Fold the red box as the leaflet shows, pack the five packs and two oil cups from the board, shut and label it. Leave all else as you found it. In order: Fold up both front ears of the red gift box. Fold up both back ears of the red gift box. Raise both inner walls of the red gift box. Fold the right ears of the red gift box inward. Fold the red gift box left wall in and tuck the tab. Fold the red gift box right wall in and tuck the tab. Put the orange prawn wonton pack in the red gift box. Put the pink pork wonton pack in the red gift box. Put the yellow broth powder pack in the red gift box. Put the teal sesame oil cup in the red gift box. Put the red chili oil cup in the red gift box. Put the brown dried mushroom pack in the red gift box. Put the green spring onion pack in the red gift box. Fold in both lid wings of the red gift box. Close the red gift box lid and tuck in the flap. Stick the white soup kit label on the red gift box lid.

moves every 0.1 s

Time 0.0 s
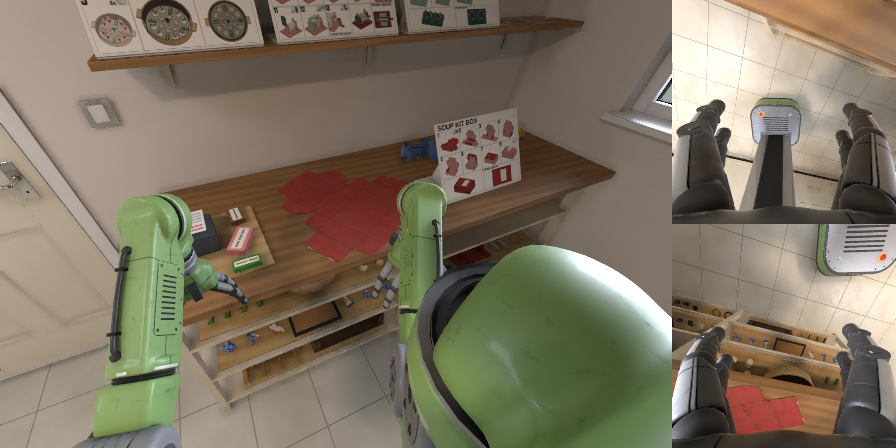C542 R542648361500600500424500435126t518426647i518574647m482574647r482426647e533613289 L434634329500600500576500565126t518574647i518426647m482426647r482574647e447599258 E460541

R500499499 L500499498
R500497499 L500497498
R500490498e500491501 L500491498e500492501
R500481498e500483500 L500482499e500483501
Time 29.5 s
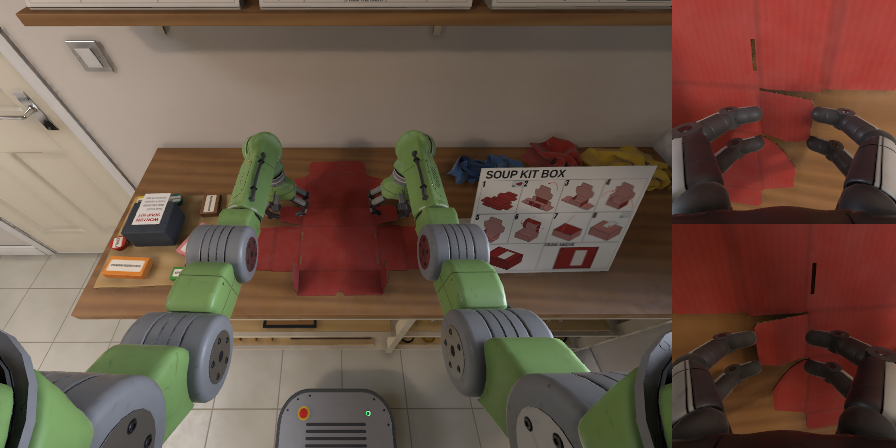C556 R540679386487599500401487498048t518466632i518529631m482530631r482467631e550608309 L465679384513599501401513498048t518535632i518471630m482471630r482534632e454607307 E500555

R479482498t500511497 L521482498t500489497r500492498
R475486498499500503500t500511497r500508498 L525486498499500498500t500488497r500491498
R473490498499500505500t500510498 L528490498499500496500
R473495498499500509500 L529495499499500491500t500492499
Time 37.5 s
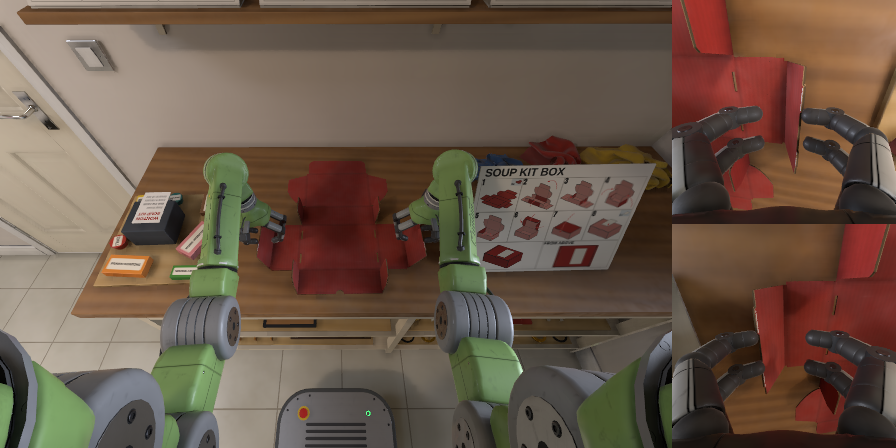C555 R555669358487599499401487497048t518466635i518529631m482530631r482470630e555618283 L452669356513599500401513498039t519526630i518471631m482471631r482530631e449617280 E500555

Rt500501501 L501502501t499507506
Rt500503499 Lt499505504
Rt500504498
Rt500505498 Lt500500502
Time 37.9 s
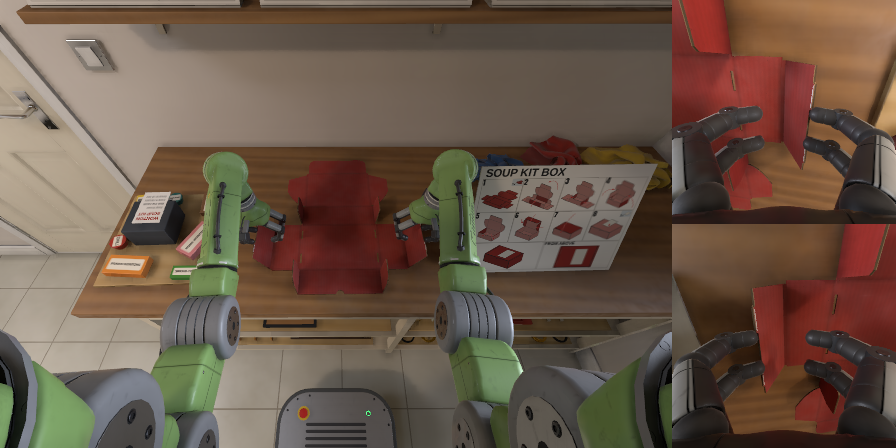C555 R555669358487599499401487497047t518467633i518529631m482530631r482470630e555618282 L452669356513599500401513498047t518534633i518471631m482471631r482530631e449617280 E500555

R491501499500500505500t500505498 L511503499500500495500t500498501
R473498498500501516500 L530500499501500484500
R459498497500501524500t500504500 L543501498501500476500t500496501
R462503497500501525500 L541506498501500475500t500497503
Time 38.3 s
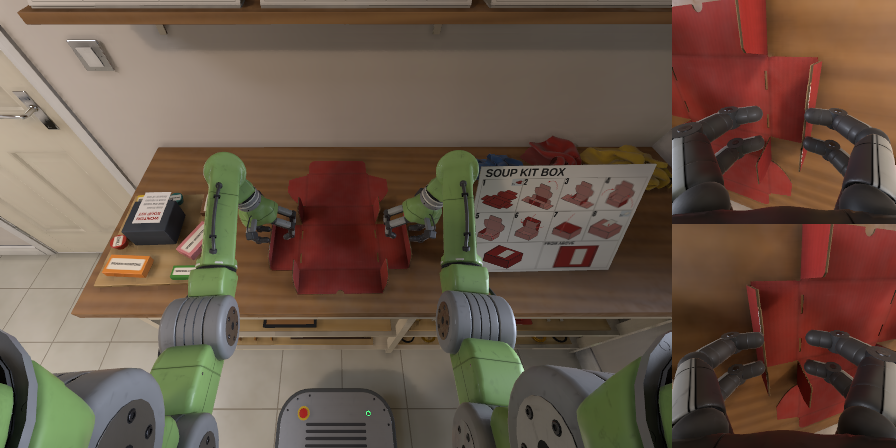C555 R545667358470596500404470498040t518473629i518530631m482530631r482470630e555617282 L461667356529596501404529499041t518527629i518471631m482471631r482530631e449616280 E500555

R472507498499500521500 L530509498500500478500
R481505498500500517500t500496503 L519503500501499482500t500501501
R489502498501500510500 L510502499
R500503497501501501500t500498501 L500503497501500499500t500500499
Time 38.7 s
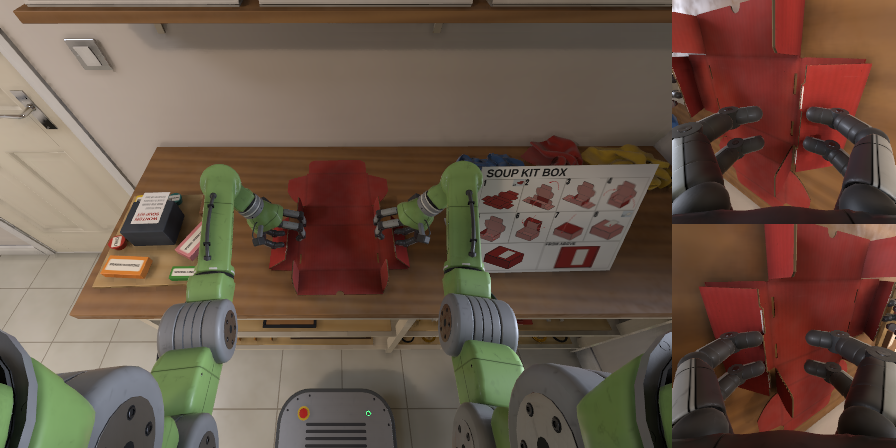C556 R536669356450586499414450498042t518471631i518530631m482530631r482470630e557618280 L471670355550587501413550498043t518530633i518471631m482471631r482530631e448618277 E500555

R510505498500500492500t500498500 L490504497500500508500
R518508498500500485500 L482507498500500515500t501500499
R523511500500500482500 L477511500500500518500
R525516500500500483500 L476516500500500516500t500501499
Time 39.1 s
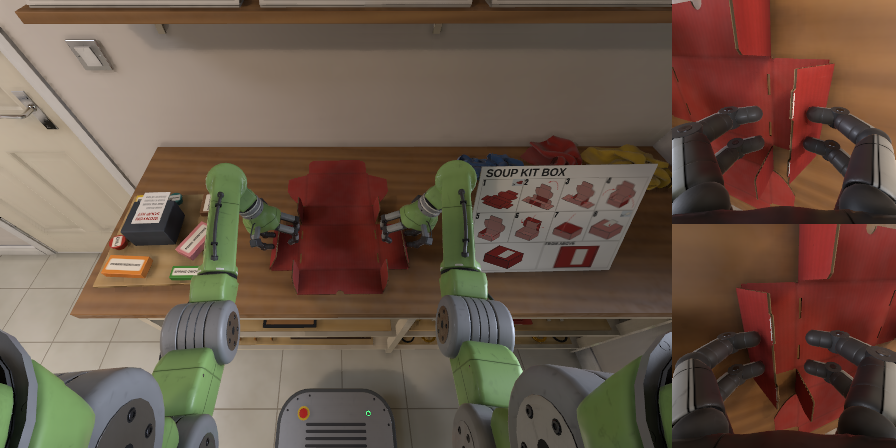C555 R544674357468595499405468498044t518469631i518530631m482530631r482470630e556619280 L463674355532595501405532498043t519530631i518471631m482471631r482530631e449619278 E500555

R522519500500500486500 L477520499500500514500
R517522499501500488500 L482522499500500512500
R510521499501500491500t500501499 L490522499500500510500
R500520499501500493500 L501520498500500507500
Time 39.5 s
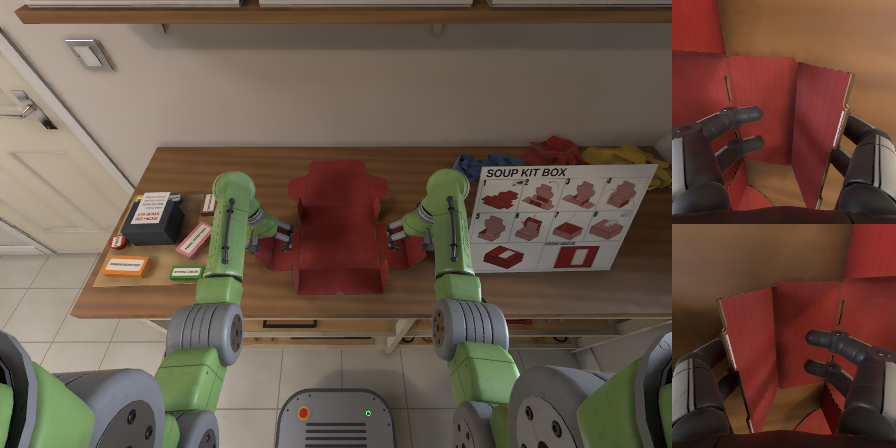C556 R551682356482598499402482498044t518470631i518530631m482530631r482470630e555622280 L456683355518598500402518498043t518530631i518471631m482471631r482530631e450621277 E500555

R492517499 L508517498501500504500
R487512499 L512511499501500502500
R488507498500501499500 L512507499t500499500
R490502499 L510504499
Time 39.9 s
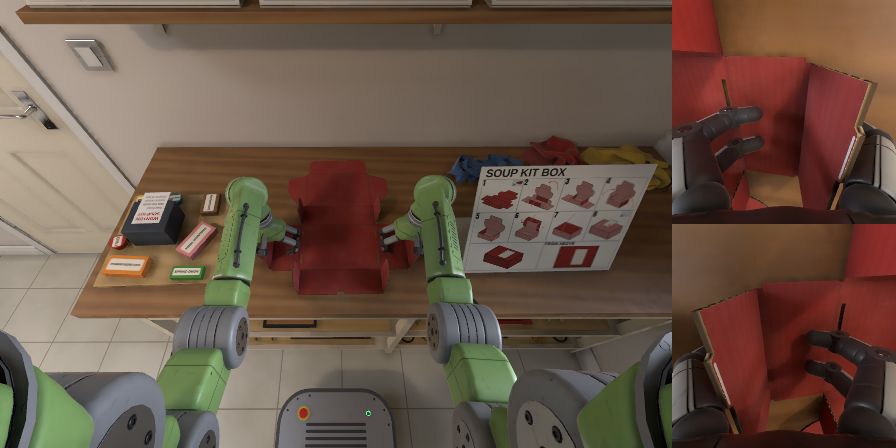C555 R547686357485599500401485498045t518469630i518530631m482530631r482468630e553624280 L460686355514599501401514498045t518531630i518471631m482471631r482532630e452623278 E500555

R491501499500500500500 L509503499
R492498499 L508500499r500497501
R493494499t500505500r500505500 L508495499t500496501r500495501
R493488499 L508489499t500494500r500494500
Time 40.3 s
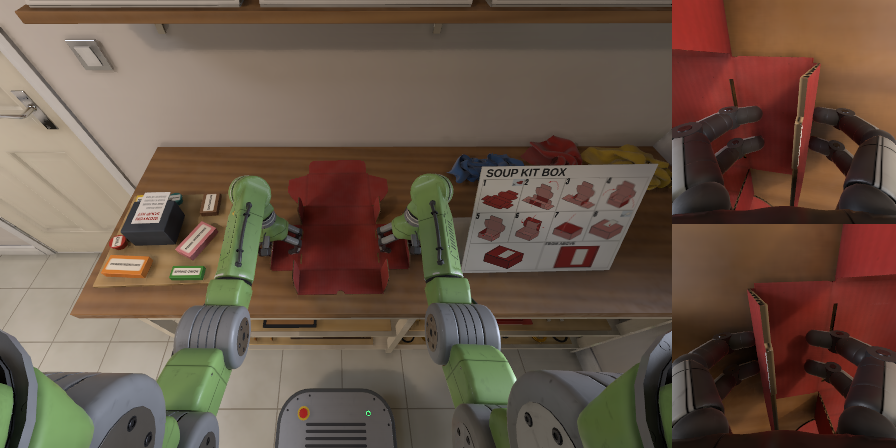C555 R545685356486599500401486498048t518465632i518530631m482530631r482465631e552624279 L462685355514599500401514498048t518535632i518471631m482471631r482535632e452623277 E500555

R492483499t500507499r500507499 L508484499t500492499r500492499
R490480499t500509499r500509499 L510481499t500491498r500490498
R487480499t500510498 L513480499t500490497r500490498
R482480499t500511497r500510498 L518480499t500489497r500489497
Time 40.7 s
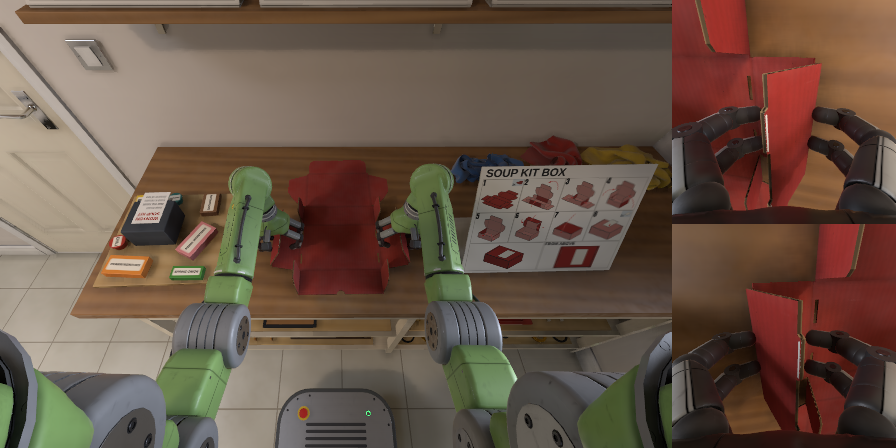C555 R543677357486599500401486498048t518465632i518530631m482530631r482466632e552621280 L464677355514599501401514498048t518535632i518471631m482471631r482535632e453620278 E500555

R480482499t500512497r500511498 L521481499t500488496r500488497
R480488499t500513497r500511497 L521487499t500487496r500488497
R486495499r500510498 L515496499t500488497r500489497
R496503499t500508499 L505503499r500492499
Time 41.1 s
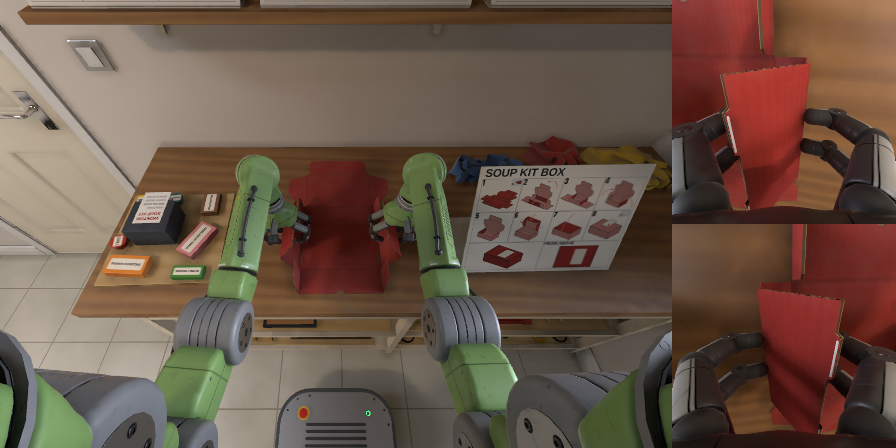C555 R538670357486599500401486498038t518475628i518530631m482530631r482476628e550618281 L469670356514599501401514499038t518525627i518471631m482471631r482524627e455617279 E500555

R507506499t500504501r500502501 L494506499t500495501r500496502
R517504499r500499503 L483504499t500499503r500500504
R522496500t500500502r500497503 L478497499t500501503r500502504
R520482501t500498502r500495502 L480483500t500502502r500504503
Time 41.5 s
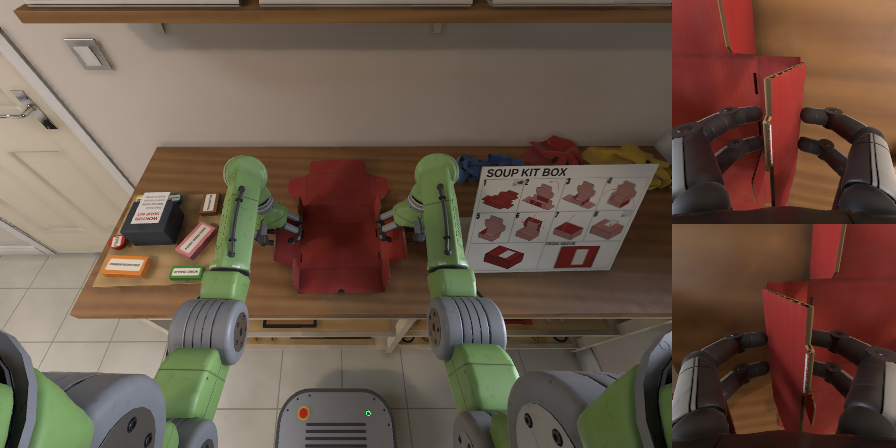C556 R544671356485599500401485498036t518477630i518530631m482530631r482476630e552618280 L463671355515599500401515498036t518523630i518471631m482471631r482523630e453617277 E500555

R512470501t500497501r500495501 L489471501t500503501r500505501
R499464502t500495501r500496500 L501465502t500505501r500505500
R491465503t500495500 L509465503t500505500
R488473504 L511473504
